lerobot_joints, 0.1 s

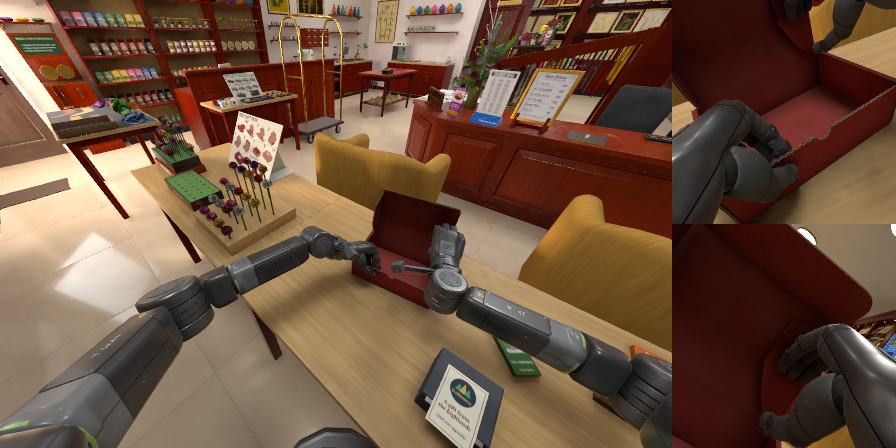R joints 45 48 -65 111 -24 -77 89, 571 -274 935, 66 -25 -71, 66 -25 71, 46, tips 15 16 124, 21 76 125, 4 77 125, -12 78 122, -28 80 109. L joints 62 16 -72 74 80 -40 7, 523 -98 858, -20 -42 -89, -72 68 -16, 0, tips 16 -41 124, 20 -55 126, 4 -51 124, -13 -47 122, -28 -52 110. Torso joints 298. Base. Head 2 38. Camera 97 1 1399, 77 2 -64, 3 -100 0
{"right_j1.pos": 45.1, "right_j2.pos": 48.0, "right_j3.pos": -64.7, "right_j4.pos": 111.1, "right_j5.pos": -23.9, "right_j6.pos": -77.1, "right_j7.pos": 88.6, "right_grip.pos": 48, "right_thumb_x.pos": 15.4, "right_thumb_y.pos": 15.9, "right_thumb_z.pos": 124.2, "right_index_x.pos": 20.8, "right_index_y.pos": 76.4, "right_index_z.pos": 125.0, "right_middle_x.pos": 4.1, "right_middle_y.pos": 77.4, "right_middle_z.pos": 125.5, "right_ring_x.pos": -12.5, "right_ring_y.pos": 78.2, "right_ring_z.pos": 121.6, "right_little_x.pos": -27.9, "right_little_y.pos": 79.9, "right_little_z.pos": 109.0, "left_j1.pos": 61.8, "left_j2.pos": 16.1, "left_j3.pos": -72.2, "left_j4.pos": 73.6, "left_j5.pos": 80.4, "left_j6.pos": -40.0, "left_j7.pos": 6.9, "left_grip.pos": 0, "left_thumb_x.pos": 15.7, "left_thumb_y.pos": -41.2, "left_thumb_z.pos": 123.6, "left_index_x.pos": 20.4, "left_index_y.pos": -54.7, "left_index_z.pos": 125.8, "left_middle_x.pos": 4.3, "left_middle_y.pos": -50.7, "left_middle_z.pos": 124.4, "left_ring_x.pos": -12.9, "left_ring_y.pos": -47.3, "left_ring_z.pos": 122.0, "left_little_x.pos": -28.2, "left_little_y.pos": -52.5, "left_little_z.pos": 110.1, "t1.pos": 298.3, "forward.pos": 0.0, "left.pos": 0.0, "turn_left.pos": 0.0, "pan.pos": 1.7, "tilt.pos": 37.7}

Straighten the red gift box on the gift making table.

{"right_j1.pos": 45.8, "right_j2.pos": 48.2, "right_j3.pos": -64.0, "right_j4.pos": 108.6, "right_j5.pos": -23.0, "right_j6.pos": -74.4, "right_j7.pos": 88.8, "right_grip.pos": 49, "right_thumb_x.pos": 15.3, "right_thumb_y.pos": 15.5, "right_thumb_z.pos": 124.0, "right_index_x.pos": 21.8, "right_index_y.pos": 78.4, "right_index_z.pos": 126.0, "right_middle_x.pos": 4.1, "right_middle_y.pos": 77.9, "right_middle_z.pos": 125.6, "right_ring_x.pos": -12.6, "right_ring_y.pos": 77.7, "right_ring_z.pos": 121.4, "right_little_x.pos": -27.8, "right_little_y.pos": 79.9, "right_little_z.pos": 108.9, "left_j1.pos": 61.4, "left_j2.pos": 15.9, "left_j3.pos": -72.1, "left_j4.pos": 73.1, "left_j5.pos": 81.4, "left_j6.pos": -40.3, "left_j7.pos": 6.1, "left_grip.pos": 0, "left_thumb_x.pos": 16.7, "left_thumb_y.pos": -68.2, "left_thumb_z.pos": 110.6, "left_index_x.pos": 19.4, "left_index_y.pos": -33.8, "left_index_z.pos": 115.8, "left_middle_x.pos": 4.8, "left_middle_y.pos": -44.1, "left_middle_z.pos": 121.2, "left_ring_x.pos": -12.0, "left_ring_y.pos": -46.5, "left_ring_z.pos": 121.8, "left_little_x.pos": -36.9, "left_little_y.pos": -50.6, "left_little_z.pos": 109.6, "t1.pos": 298.2, "forward.pos": 0.0, "left.pos": 0.0, "turn_left.pos": 0.0, "pan.pos": 1.7, "tilt.pos": 37.7}
